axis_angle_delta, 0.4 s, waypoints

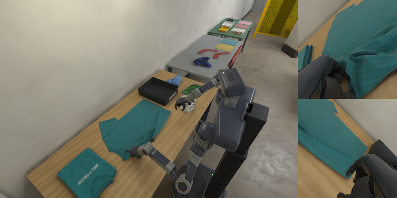R 403 -181 953, 0 0 -100, 98 18 0, 26, tips 15 19 124, 15 75 126, 7 44 74, -10 40 66, -21 39 59. L 495 341 816, 2 0 -100, -100 1 -2, 12, tips 15 -29 124, 15 -67 125, 6 -44 74, -10 -40 66, -22 -39 59. Base. Camera 11 873 1987, 44 -63 -64, -82 -57 0

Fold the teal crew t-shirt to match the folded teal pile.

right position: 0.0 0.0 0.0; thumb: 0.1 0.0 0.0; middle: 0.0 0.0 0.0; little: 0.0 0.0 0.0
left position: -0.1 0.0 -0.5; rotation: -0.26 0.95 -0.19 0.2; gripper: 0.0; thumb: 0.2 -1.2 -0.3; index: 0.2 1.3 -0.3; middle: 0.0 0.0 -0.4; ring: 0.0 0.0 -0.4; little: 0.1 0.0 -0.3
base: 0.0 0.0 0.0
